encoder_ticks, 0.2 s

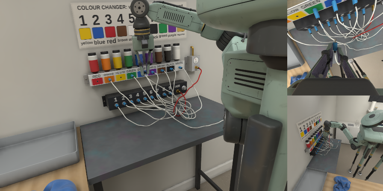R joints 47 118 -64 98 115 -107 80, 670 73 273, 14 -5 -99, -31 -95 0, 12. Torso joints 583. Base. Camera -10 360 416, 88 -35 -33, -40 -91 -8
2577,3391,1321,3167,3352,827,2954,12,583,0,0,2048

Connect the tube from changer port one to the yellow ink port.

2478,3388,1284,3099,3317,841,2869,0,584,0,0,2048
